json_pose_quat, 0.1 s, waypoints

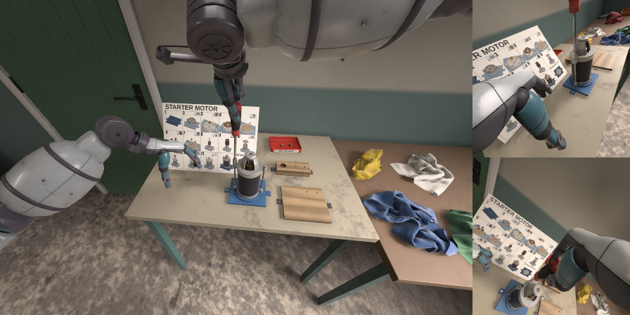R 646 54 370, 7 -12 -99, 100 -5 8, 13, tips 14 35 153, 24 80 155, 9 56 79. L 618 245 125, -18 -25 -95, -81 58 0, 111, tips 21 8 153, 34 -123 155, 9 -124 154. Base. Camera 206 8 610, 73 7 -69, 9 -100 0
{"right": {"position": [0.646, 0.054, 0.370], "rotation": [0.070, 0.726, 0.684, -0.015], "gripper": 0.013, "thumb": [0.014, 0.035, 0.153], "index": [0.024, 0.080, 0.155], "middle": [0.009, 0.056, 0.079]}, "left": {"position": [0.618, 0.245, 0.125], "rotation": [0.140, 0.452, -0.878, 0.069], "gripper": 0.111, "thumb": [0.021, 0.008, 0.153], "index": [0.034, -0.123, 0.155], "middle": [0.009, -0.124, 0.154]}, "base": [0.000, 0.000, 0.000]}

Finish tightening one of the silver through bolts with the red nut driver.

{"right": {"position": [0.644, 0.060, 0.370], "rotation": [0.085, 0.713, 0.696, -0.020], "gripper": 0.000, "thumb": [0.023, 0.063, 0.144], "index": [0.027, 0.055, 0.147], "middle": [0.009, 0.055, 0.080]}, "left": {"position": [0.619, 0.245, 0.125], "rotation": [0.143, 0.453, -0.877, 0.074], "gripper": 0.112, "thumb": [0.021, 0.007, 0.153], "index": [0.033, -0.124, 0.155]}}
